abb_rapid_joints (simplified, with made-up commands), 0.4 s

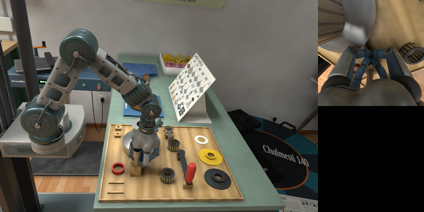R joints 76 -77 21 116 -3 44 85, 439 -142 879, -3 4 -100, 13 -99 -4, 9, tips 0 -15 156, 14 0 155, 0 14 156, -14 0 155. Torso joints 583. Base. Camera 374 -851 1550, 13 86 -50, 99 -9 10
MoveAbsJ [76.4,-77.3,21.1,116.3,-3.0,44.4,85.3], v10, fine, tool0;
g_MoveTo 9.1;
Set_thumb [0.0,-14.5,156.4];
Set_index [13.8,0.0,155.4];
Set_middle [0.0,13.6,155.5];
Set_ring [-13.7,0.0,155.5];
Set_torso [583.2];
Set_base [0.0,0.0,0.0];

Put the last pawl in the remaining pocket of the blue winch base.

MoveAbsJ [75.2,-77.1,20.9,116.3,-2.1,44.6,92.0], v20, fine, tool0;
g_MoveTo 7.5;
Set_thumb [0.0,-13.9,156.4];
Set_index [13.2,0.0,155.4];
Set_middle [0.0,13.1,155.5];
Set_ring [-13.4,0.0,155.2];
Set_base [0.2,0.0,0.0];
